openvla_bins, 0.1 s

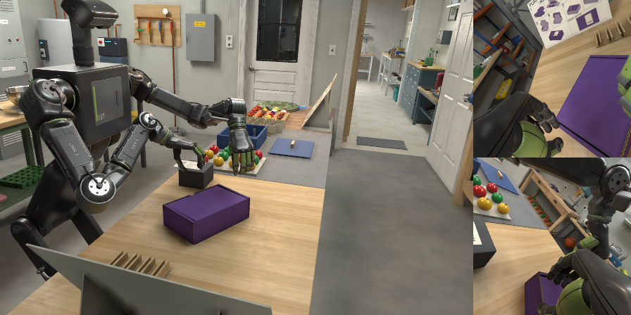R -157 32 1255, 24 91 34, 92 -32 21, 37, tips 15 21 125, 21 72 126, 4 73 125, -12 73 122, -28 75 109. L -1 42 1230, -3 94 34, -25 -34 91, 14, tips 15 -32 124, 21 -61 125, 4 -62 125, -13 -61 121, -28 -63 109. Base. Camera 617, 3 -94 -34

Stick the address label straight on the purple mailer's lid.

128 122 141 138 114 114 86 128 131 128 128 128 128 128 128 128 128 128 128 128 128 128 128 128 129 128 128 128 41 128 128 128 128 128 128 128 128 128 128 128 128 128 128 128 128 128 128
